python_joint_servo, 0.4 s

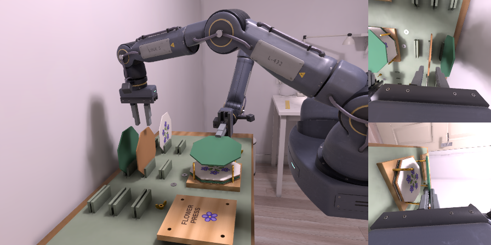R joints 25 51 2 115 68 61 -79, 404 -83 945, 15 97 -21, 0 22 98, 4. L joints -23 68 -14 36 2 80 -74, 647 3 1019, 0 -15 -99, 100 0 0, 30. Torso joints 573. Base. Camera 299 776 1252, 25 -93 -28, -97 -24 -5
right.servo_j([0.443, 0.887, 0.036, 2.012, 1.180, 1.059, -1.387])
right.gripper.move(0.004)
left.servo_j([-0.393, 1.190, -0.245, 0.630, 0.040, 1.389, -1.284])
left.gripper.move(0.030)
torso.move(0.573)
base.move(0.000, 0.000, 0.000)

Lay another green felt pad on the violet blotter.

right.servo_j([0.467, 1.004, 0.035, 1.955, 1.186, 1.040, -1.452])
right.gripper.move(0.000)
left.servo_j([-0.386, 1.214, -0.241, 0.669, 0.038, 1.325, -1.285])
